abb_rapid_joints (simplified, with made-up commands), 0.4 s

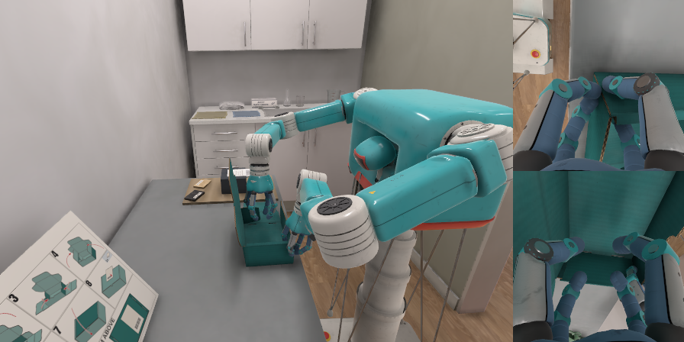R joints 74 21 -65 83 78 -82 -74, 453 20 916, -1 21 -98, -84 53 12, 41, tips 0 -27 123, 28 0 123, 0 27 123, -27 0 123. L joints 69 35 -84 118 -122 88 154, 359 109 842, 19 9 -98, 55 82 18, 9, tips 0 14 121, 6 0 118, 0 -8 119, -12 0 120. Torso joints 463. Base. Camera 477 745 1374, -2 -92 -40, -100 2 -1
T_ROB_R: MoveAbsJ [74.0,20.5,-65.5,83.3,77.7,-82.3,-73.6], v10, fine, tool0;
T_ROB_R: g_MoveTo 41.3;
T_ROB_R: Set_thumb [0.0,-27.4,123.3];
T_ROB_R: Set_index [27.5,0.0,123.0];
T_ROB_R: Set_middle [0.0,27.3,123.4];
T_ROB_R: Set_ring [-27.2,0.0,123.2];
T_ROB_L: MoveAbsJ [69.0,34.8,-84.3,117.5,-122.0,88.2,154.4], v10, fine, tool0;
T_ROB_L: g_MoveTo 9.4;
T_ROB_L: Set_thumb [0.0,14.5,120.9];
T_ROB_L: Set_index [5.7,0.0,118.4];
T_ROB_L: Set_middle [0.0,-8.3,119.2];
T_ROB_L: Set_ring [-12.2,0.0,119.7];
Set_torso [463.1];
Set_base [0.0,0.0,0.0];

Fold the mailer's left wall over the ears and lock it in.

T_ROB_R: MoveAbsJ [72.7,29.5,-69.6,90.7,71.4,-85.0,-73.6], v300, fine, tool0;
T_ROB_R: g_MoveTo 30.5;
T_ROB_R: Set_thumb [0.0,-21.4,123.3];
T_ROB_R: Set_index [22.6,0.0,123.0];
T_ROB_R: Set_middle [0.0,22.4,123.3];
T_ROB_R: Set_ring [-22.3,0.0,123.2];
T_ROB_L: MoveAbsJ [68.9,34.7,-84.4,117.4,-122.2,88.1,154.4], v10, fine, tool0;
T_ROB_L: g_MoveTo 0.6;
T_ROB_L: Set_thumb [1.0,7.0,117.4];
T_ROB_L: Set_index [1.3,0.0,115.9];
T_ROB_L: Set_middle [0.0,-1.7,115.5];
T_ROB_L: Set_ring [-6.6,3.0,117.2];
